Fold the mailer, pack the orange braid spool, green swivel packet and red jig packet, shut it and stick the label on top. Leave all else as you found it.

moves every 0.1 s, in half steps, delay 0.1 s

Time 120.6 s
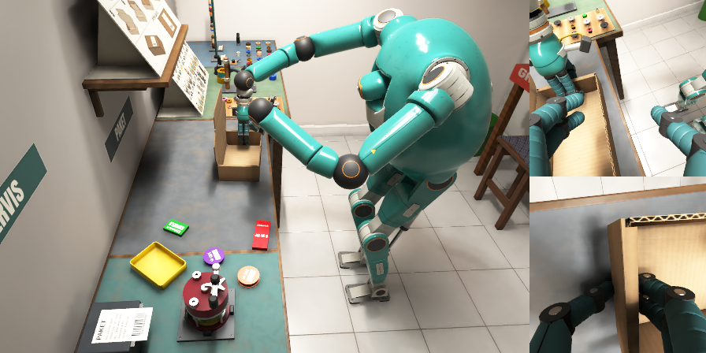C539 R482702552499598479495479402005t500489644i512511645m488511645e540634612 L505671522512571570594514469075t500546646i512454647m488454647e557652440

Rt500499500i500499500m500499500 L506490475487526515500
Rt500498500i500502500m500502500 L509484461482540519500
Rt500497500i500503500m500503500 L511486456480544520500
R501488502t500496500i500504500m500504500 L511484451481544522500
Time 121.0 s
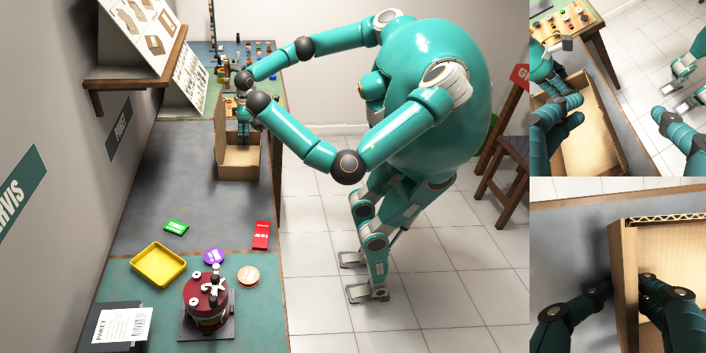C539 R482702552499598479495479402008t500487645i512512645m488513646e540634612 L507668515518579559584520449075t500546646i512454647m488454647e555647439

R500454500t500490500i500509500m500508500e495472513 L516482447479542521500
R500426500t500483501i500516501m500516501e491458515 L520482441477542521500e493450466
R502422499503498501500 L522482436477542521500e500434452
R511422506506496499500 L523484428477540521500e508428444
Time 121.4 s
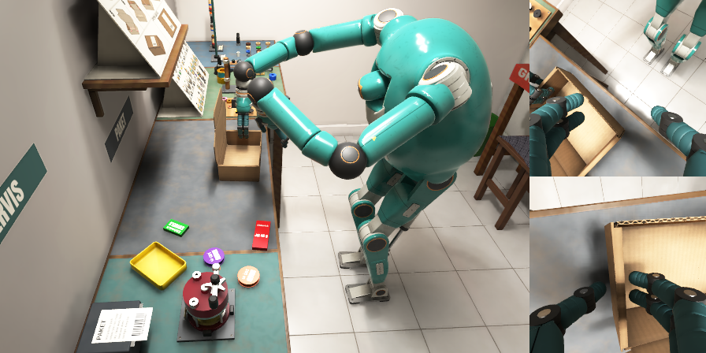C539 R482691552499598479495479402031t500475645i512523646m488523646e539629614 L510665503519590539559522422075t500546646i512454647m488454647e553638434

R529418516511492500500 L523484424475540522500e515436445
R545422526514488498500 L528486422474540520500e523438444
R554432533514488498500t500499500 L531486418476540520500e532446444
R559444535513492499500 L531484414477540521500e543452444
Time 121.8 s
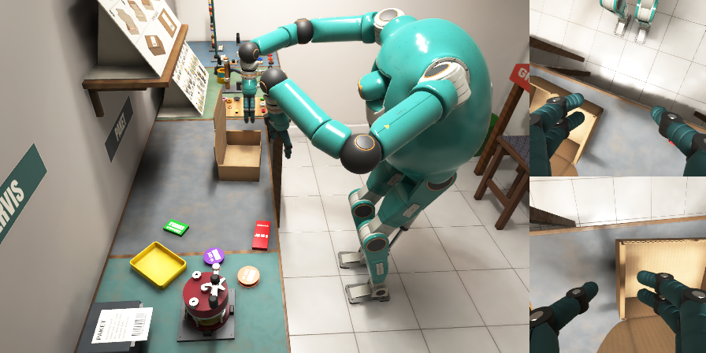C539 R489674557500599488502488401043t500469646i512530646m488530647e539620620 L515661486512598517530513405075t500546646i512454647m488454647e556624422

R560456537 L533486408475540522500e552444440
R561464538504500500500 L527490429481530515500e545452454
R564468541505500498500 L513496466490514507500
R567468542504500498500
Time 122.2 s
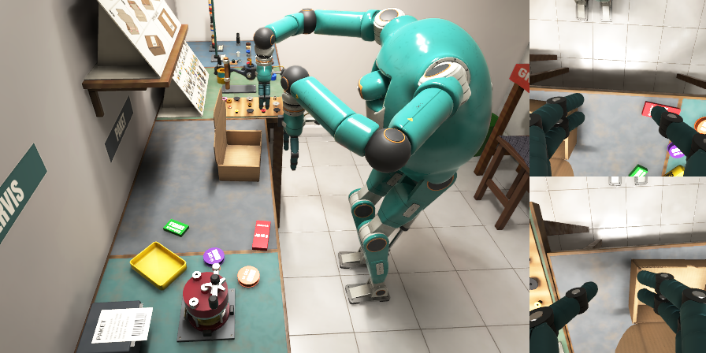C539 R503665565500600494505494400044t500469646i512530646m488530647e543613631 L521659468500600501504501400075t500546646i512454647m488454647e566613409

R571476547504502498500
R575478550504502498500
R579480550505500498500
R585486552505500498500
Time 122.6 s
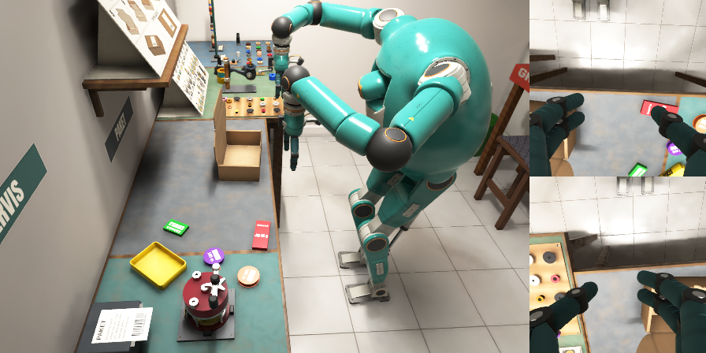C539 R519659575500600497504497400044t500469646i512530646m488530647e552609643 L521659468500600500504500400075t500546646i512454647m488454647e566612409

R586488556504502500500
R569494546504502498500
R534498522
hold
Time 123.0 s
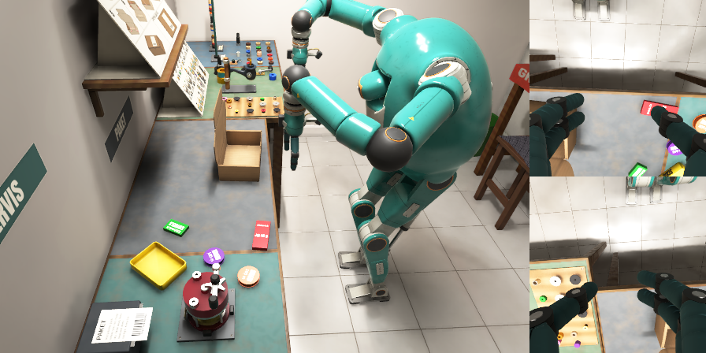C539 R535658586500600500503500400044t500469646i512530646m488530647e564603655 L521659468500600500504500400075t500546646i512454647m488454647e566612409

hold
hold
hold
hold
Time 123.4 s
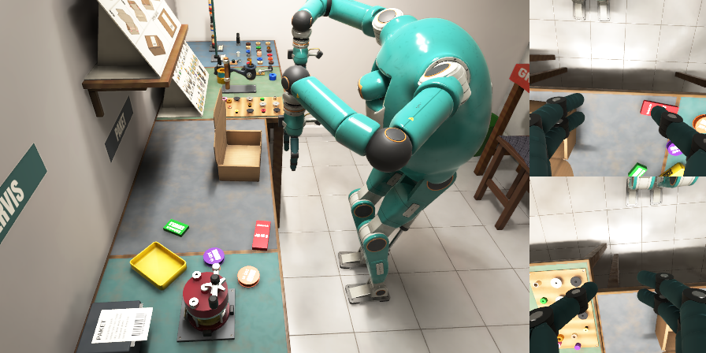C539 R535658586501600500503500400044t500469646i512530646m488530647e564603655 L521659468500600500504500400075t500546646i512454647m488454647e566612409

R500498500
L500500500
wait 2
B504501500
B515503501
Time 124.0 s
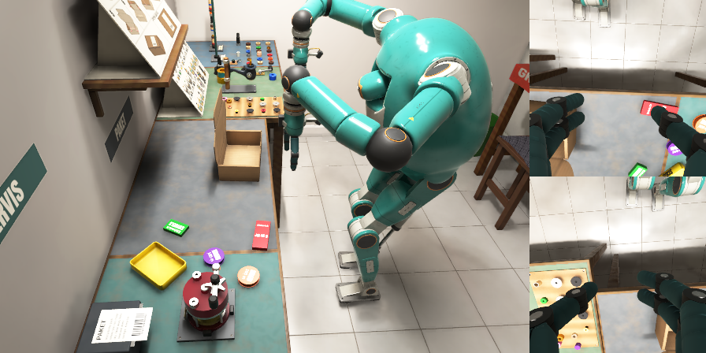C539 R535657586501600500503500400044t500469646i512530646m488530647e564603655 L521659468500600500504500400075t500546646i512454647m488454647e566612409

B529505501
B543507502
B552509502
R496502500500500500500 B556510503
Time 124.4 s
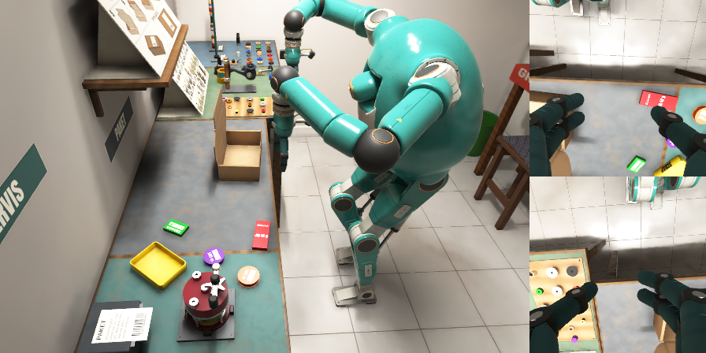C539 R524657583500600500503500400044t500469646i512530646m488530647e553603652 L510658466500600500504500400075t500546646i512454647m488454647e555612407

B553509502
B545508502
B533506501
B518503501
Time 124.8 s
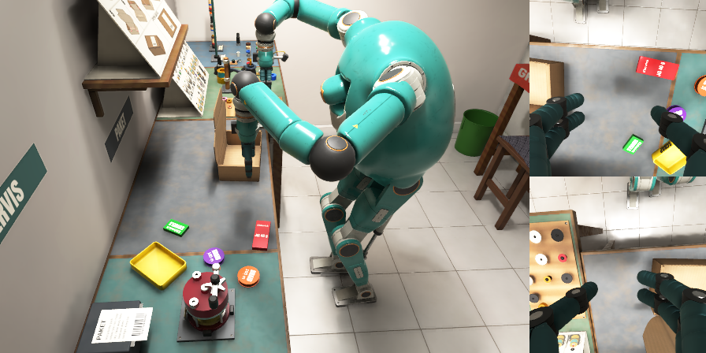C539 R500658578501600500504500400044t500469646i512530646m488530647e530603647 L487659460500600500505500400075t500546646i512454647m488454647e534612401

hold
hold
hold
hold
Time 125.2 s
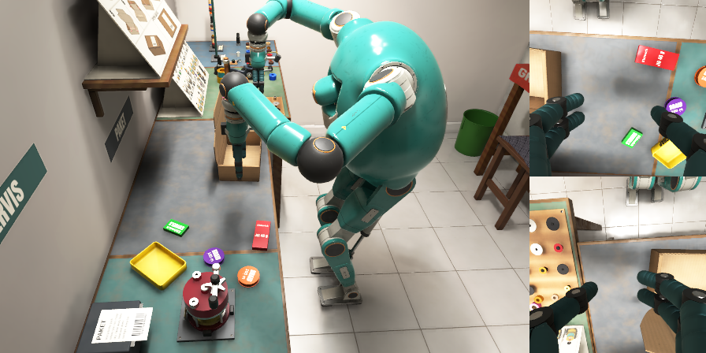C539 R496657577500600500504500400044t500469646i512530646m488530647e525603646 L483659459500600500505500400075t500546646i512454647m488454647e529612400

hold
hold
hold
hold
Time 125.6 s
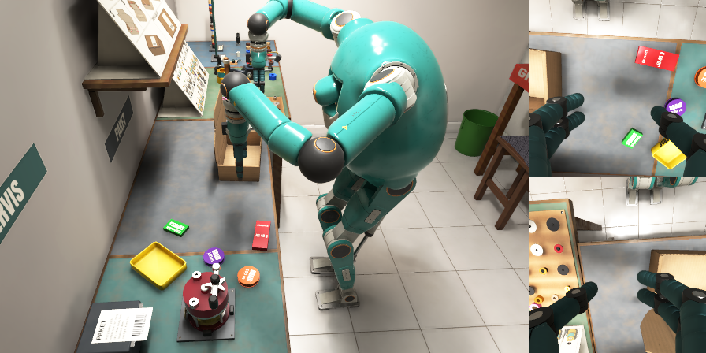C539 R496657577500600500504500400044t500469646i512530646m488530647e525603646 L483659459500600500505500400075t500546646i512454647m488454647e530612400

hold
L503498468503502501500t500501500i500499500m500499500
L510500434507502501500
L514518413504502500500
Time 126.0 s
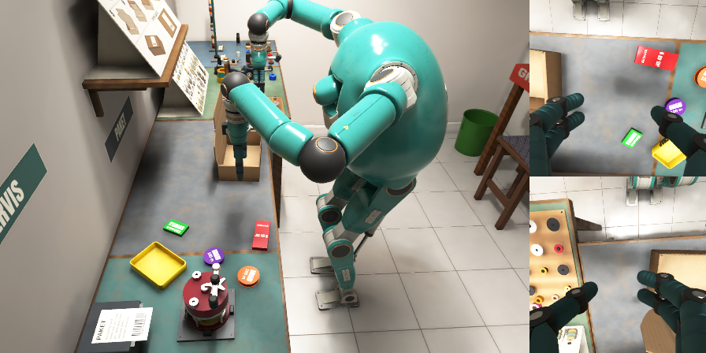C539 R496657577500600500504500400044t500469646i512530646m488530647e525603646 L483659457500600501504501400075t500547646i512454647m488454647e532612399

L515540406500504500500
L513554407496504500500
L513558407494504501500
L513558407494504501500
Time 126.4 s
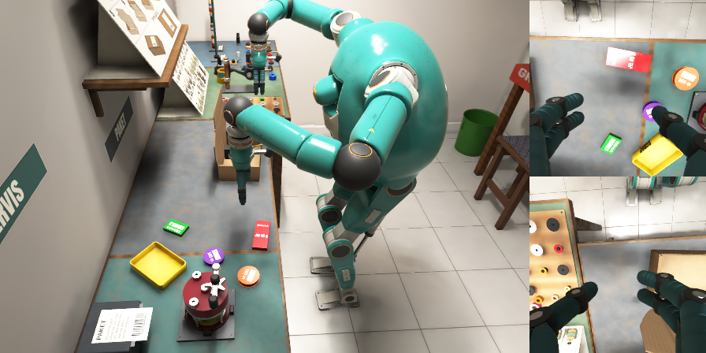C539 R496657576500600500504500400044t500469646i512530646m488530647e525603646 L486666437500600502502502400076t500547646i512454647m488454647e546609390

L513558407493504499500
L513562407
L511564412497504499500
L510562423498504501500
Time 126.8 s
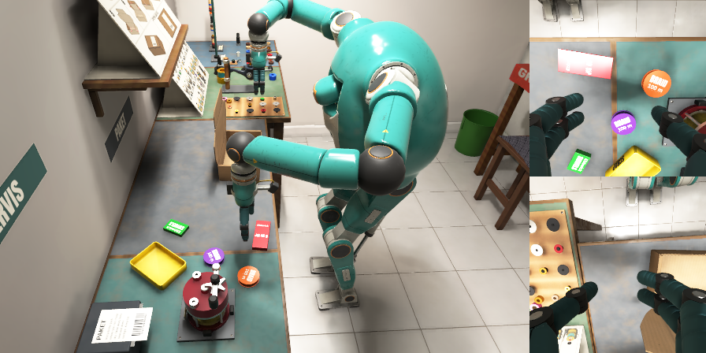C539 R496657577500600500504500400044t500469646i512530646m488530647e525603646 L489679417501600498499498400076t500547646i512454647m488454647e556608386

L509560437501504502500
L507552453503502503500
L504542465
L503524481
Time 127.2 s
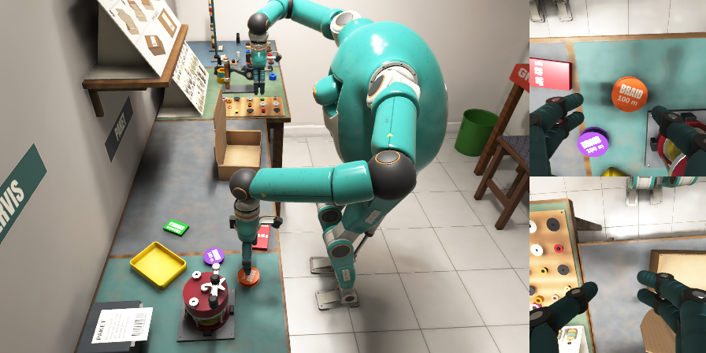C539 R496657577500600500504500400044t500469646i512530646m488530647e525603646 L491692402500600499497499400076t500547646i512454647m488454647e560610385

L500508496500500500500
hold
hold
L499518494t500501500i500499500m500499500
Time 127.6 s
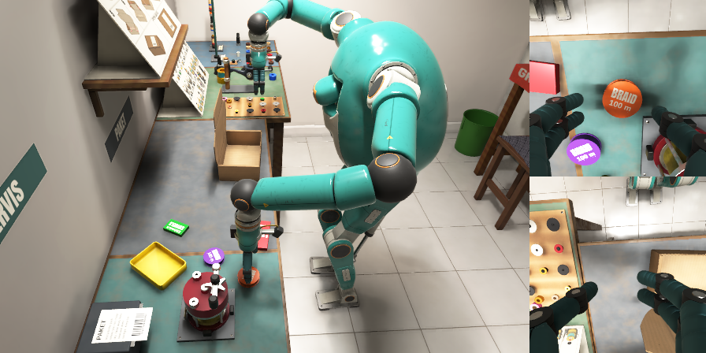C539 R496657577500600500504500400044t500469646i512530646m488530647e525603646 L491695400500600500497500400076t500547646i512454647m488454647e560611385

L499534487
L500542489
L498538496e493514503
L500532500
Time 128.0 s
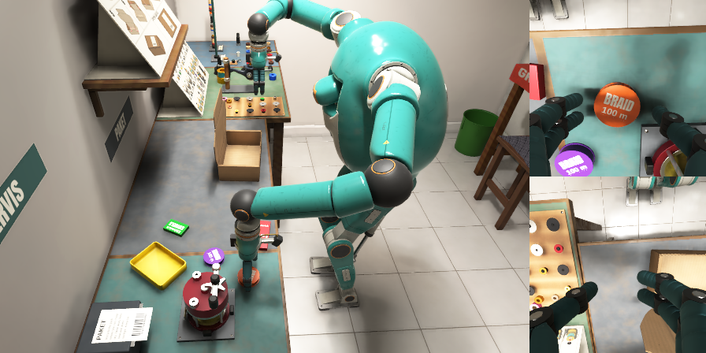C539 R496657576500600500504500400044t500469646i512530646m488530647e525603646 L491702398500600500497500400077t500548646i512453647m488453647e560615385

L499520498
L502512499
hold
hold
L501500502t500495500i500505500m500505500
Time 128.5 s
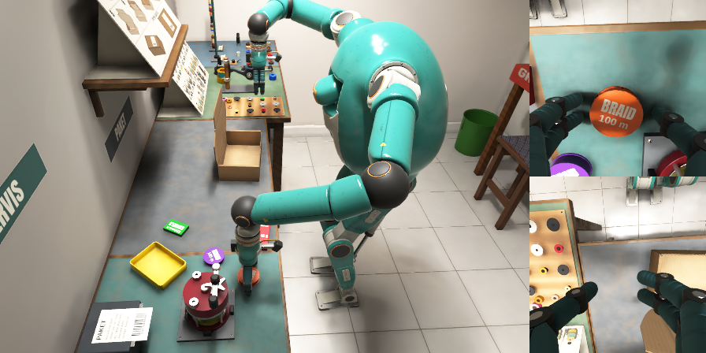C539 R496657577500600500504500400044t500469646i512530646m488530647e525603646 L491706398500600500497500400078t500548646i512453647m488453647e559617386

L501498502
Li500505500m500505500
Lt500496500i500505500m500505500
Lt500496500i500505500m500505500
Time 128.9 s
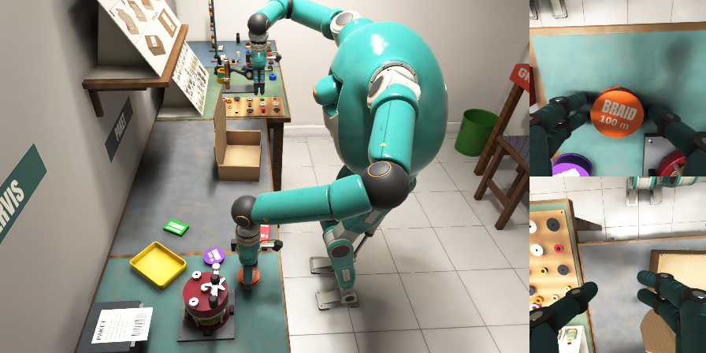C539 R496657577500600500504500400044t500469646i512530646m488530647e525603646 L491706398500600500497500400069t500543646i512458647m488457647e559616386

Lt500496500i500505500m500505500
Lt500495500i500505500m500505500
Lt500495500i500505500m500505500
Lt500495500i500505500m500505500
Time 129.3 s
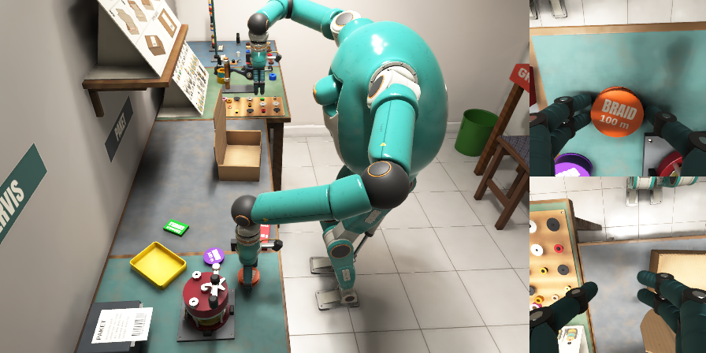C539 R496657577500600500504500400044t500469646i512530646m488530647e525603646 L491706398500600500497500400058t500538646i512463647m488463647e559616386

Lt500495500i500505500m500505500
Lt500499500i500505500m500501500
Li500501500
L499498498t500495499i500502500m500503500
L499488498t500493498i500503499m500504499
L499474498
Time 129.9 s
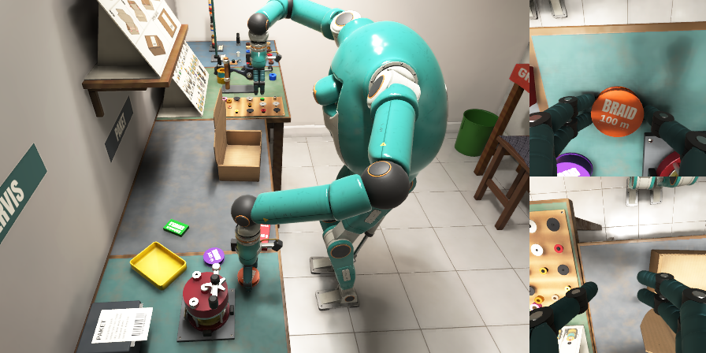C539 R496657577500600500504500400044t500469646i512530646m488530647e525603646 L491705398500600500497500400053t500536646i512467647m488465647e559616386

L500458500t500494499i500504499m500505499
L500450500
L499466503
L500488500
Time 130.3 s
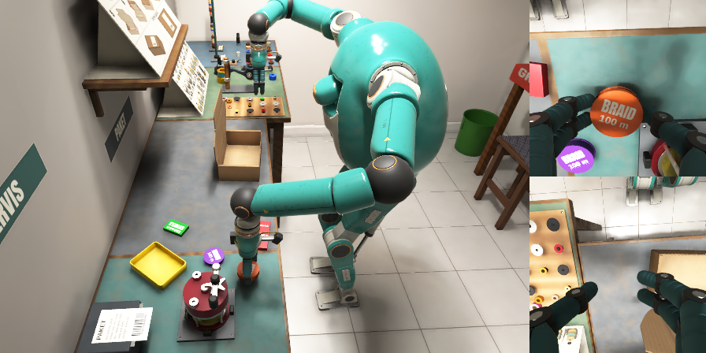C539 R496657577500600500504500400044t500469646i512530646m488530647e525603646 L491697398500600500497500400052t500535645i512467646m488465647e560612385

hold
hold
L498484521498500501500
L497468543496500500500
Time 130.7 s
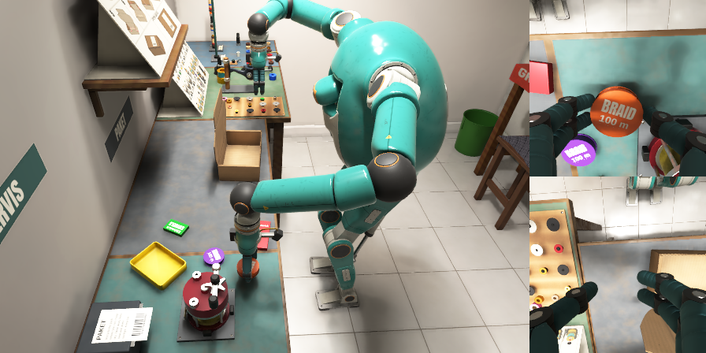C539 R496657576500600500504500400044t500469646i512530646m488530647e525603646 L491696399500600499497499400052t500535645i512467646m488465647e560611385

L497460561493500499500
L498460573493500499500
L496460589493500499500
L493462602
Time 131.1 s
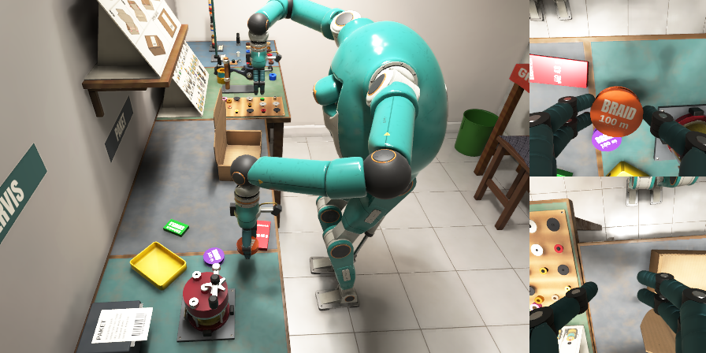C539 R496657577500600500504500400044t500469646i512530646m488530647e525603646 L490687413500600494497494400052t500535645i512467646m488465647e558610385

L493470611
L492478613504500498500
L492482615506500499500
L492484615508500499500e437528535
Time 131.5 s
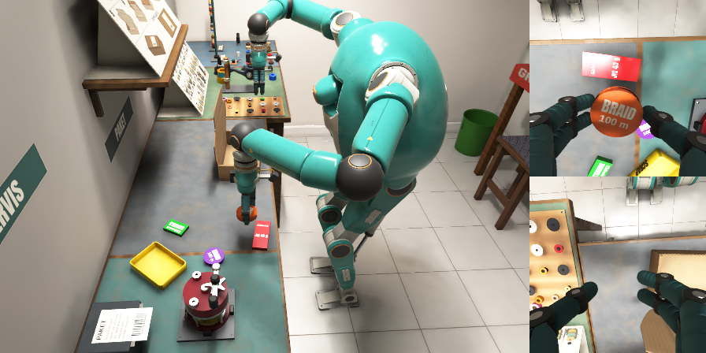C539 R496657577500600500504500400044t500469646i512530646m488530647e525603646 L489680437500600495497495400052t500535645i512467646m488465647e547615390

L492486615508500499500
L492486615507500501500
L492484615507500501500
L492484615
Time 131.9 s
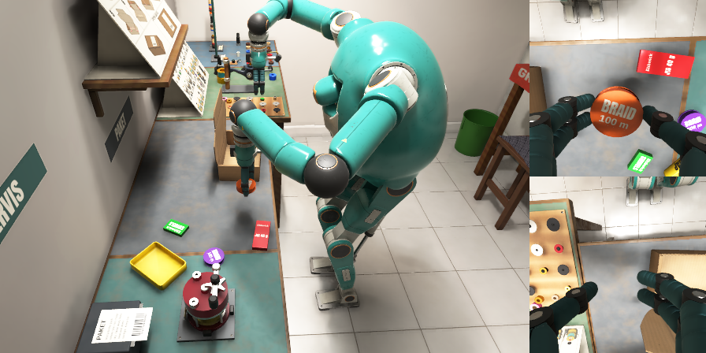C539 R496657577500600500504500400044t500469646i512530646m488530647e525603646 L487677462500600500497500400052t500535645i512467646m488465647e533622399

L491484616
L491486616502500499500
L491494616
L492504615
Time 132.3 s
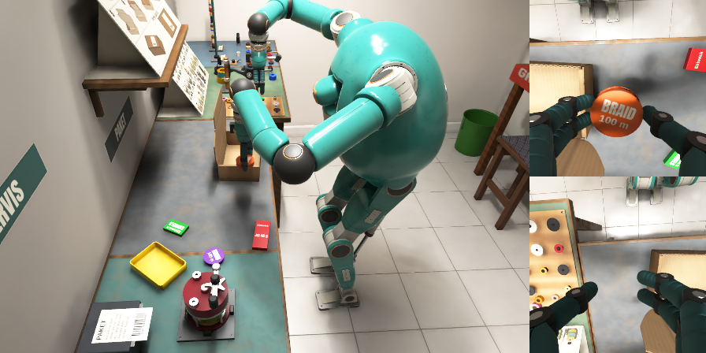C539 R496657577500600500504500400044t500469646i512530646m488530647e525603646 L486674487500600501497501400052t500535645i512467646m488465647e518627416

L493520606
L494532595498500501500
L495540577
L495540562
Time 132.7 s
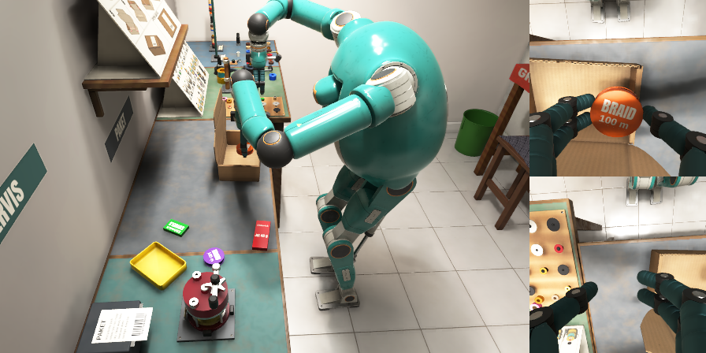C539 R496657577500600500504500400044t500469646i512530646m488530647e525603646 L485679510500600500497500400052t500535645i512467646m488465647e508631436

L497538547
L497532538
L499520522
hold
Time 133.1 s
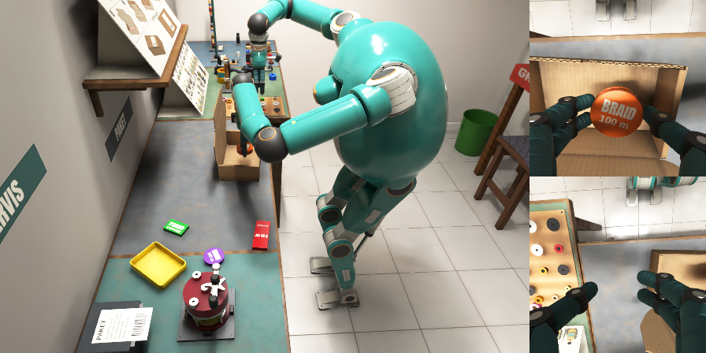C539 R496657577500600500504500400044t500469646i512530646m488530647e525603646 L485686520500600500497500400052t500535645i512467646m488465647e506635447

hold
hold
L496524500
L492548501
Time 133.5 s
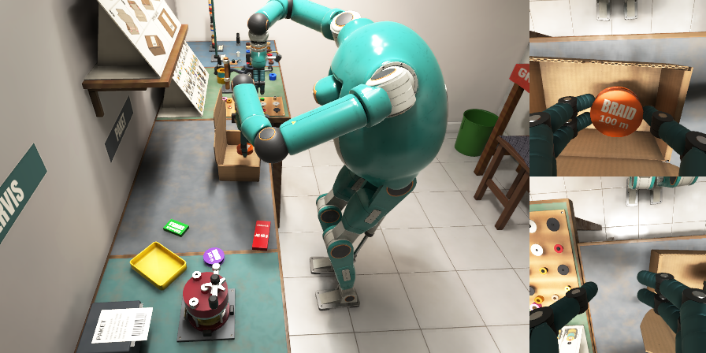C539 R496657577500600500504500400044t500469646i512530646m488530647e525603646 L485687520500600501497501400052t500535645i512467646m488465647e506635447

L494560501498502501500
L498558501
L500550500500500500500
L500540500
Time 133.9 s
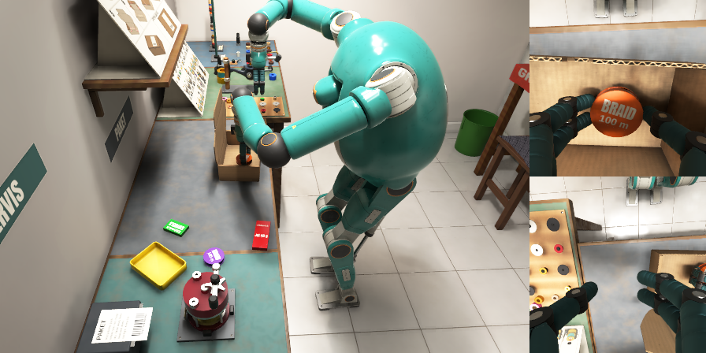C539 R496657577500600500504500400044t500469646i512530646m488530647e525603646 L484699520500600500496500400052t500535645i512467646m488465647e508640448

L500528500
L500518500
L500510500
hold
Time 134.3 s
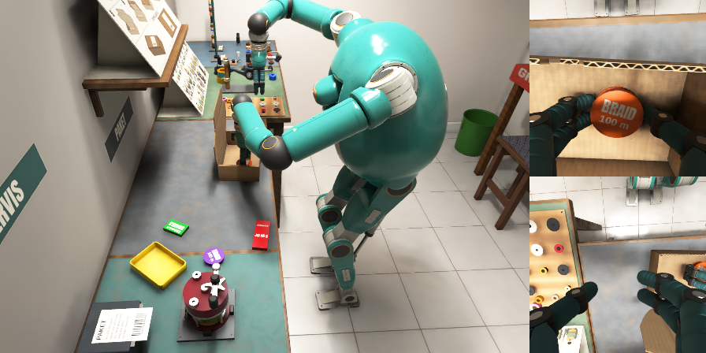C539 R496657577500600500504500400044t500469646i512530646m488530647e525603646 L484704520500600500496500400051t500535645i512467646m488466646e509643449

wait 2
L499504498t500496500i500503500m500503500
L500502500t500499500i500501500m500501500
L500500500t500501500i500499500m500499500
L499494498t500502500i500498500m500498500
L499458498t500503500i500496500m500496500e489474496
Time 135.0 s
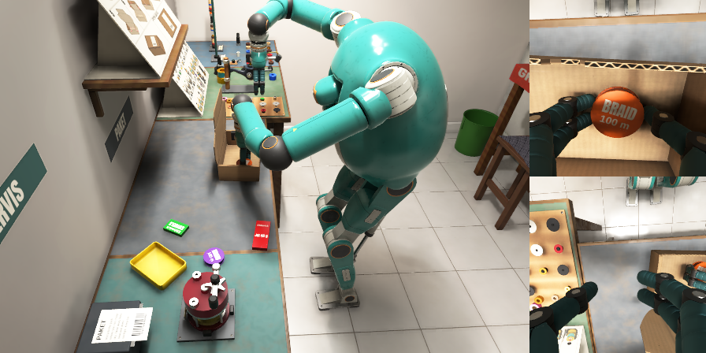C539 R496657577500600500504500400044t500469646i512530646m488530647e525603646 L484704520500600500496500400053t500536645i512467646m488465646e509643449

L500422500t500504500i500495500m500495500
L501412502t500504500i500494500
L504426498502498499500
L507428490504490500500
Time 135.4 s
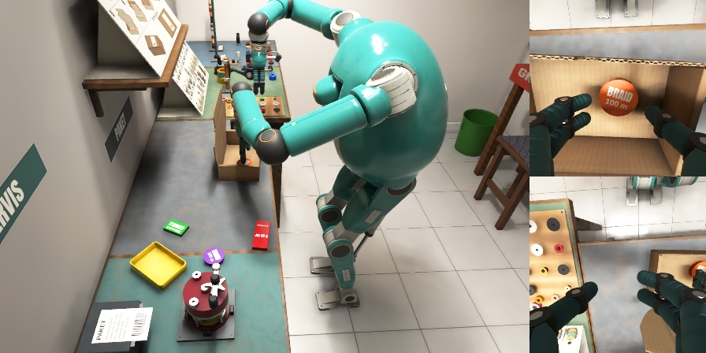C539 R496657577500600500504500400044t500469646i512530646m488530647e525603646 L484691520500600500496500400061t500540645i512462646m488461646e506637448

L513430481504476500500
L519442459506456499500e506470449
L521458434505440498500e514468424
L522484407501438497500e532484409
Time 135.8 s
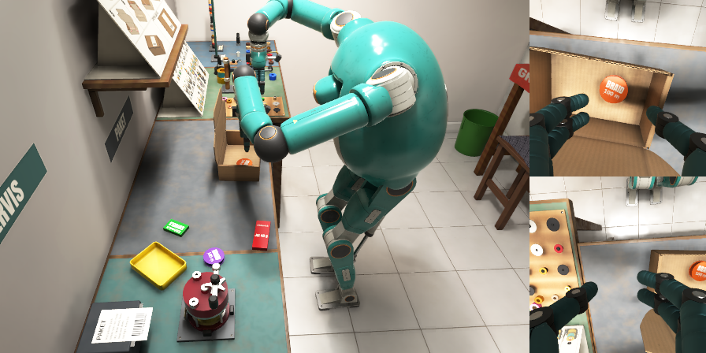C539 R496657577500600500504500400044t500469646i512530646m488530647e525603646 L486677515499600504515504401064t500541645i512460646m488460646e506631441

L524510393498444495500e548502406
L522522387496450495500
L520528388494454496500
L520528388492454497500
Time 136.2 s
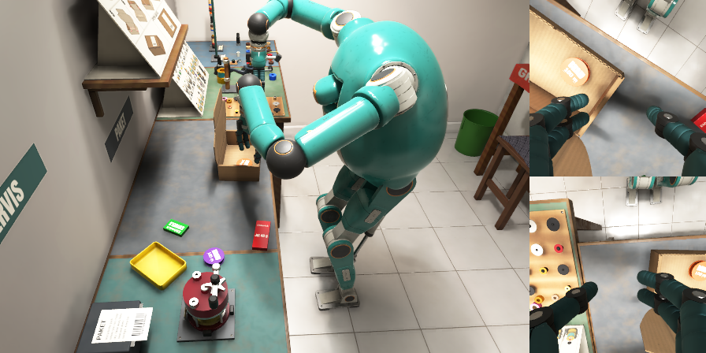C539 R496657577500600500504500400044t500469646i512530646m488530647e525603646 L490677493499600504555503416064t500541645i512460646m488460646e515629421

L519526386490454498500
L519524386490454498500
L520524388491450500500
L521528390494446501500
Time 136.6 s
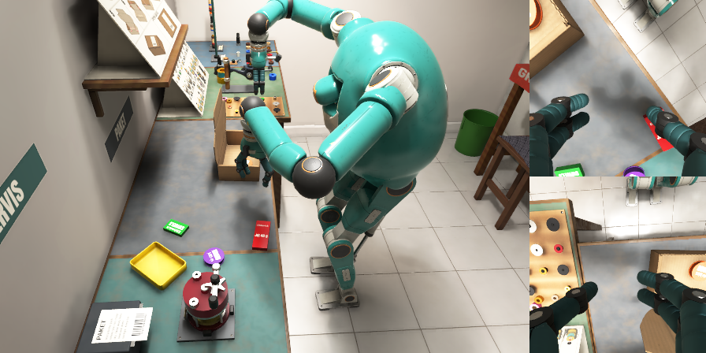C539 R496657577500600500504500400044t500469646i512530646m488530647e525603646 L494682468501600498580498440064t500541645i512460646m488460646e530628404

L521532394496444502500
L516536408502448504500
L513536422503456503500e568490465
L509534437505474502500
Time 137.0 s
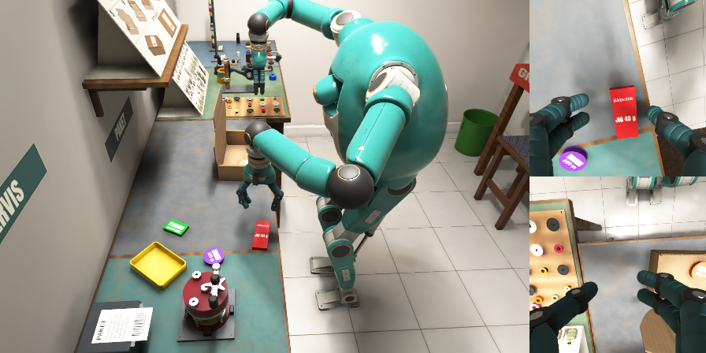C539 R496657577500600500504500400044t500469646i512530646m488530647e525603646 L498689446501600496597498477064t500541645i512460646m488460646e547623391

L507528453505490502500
L504516474
hold
L500500500
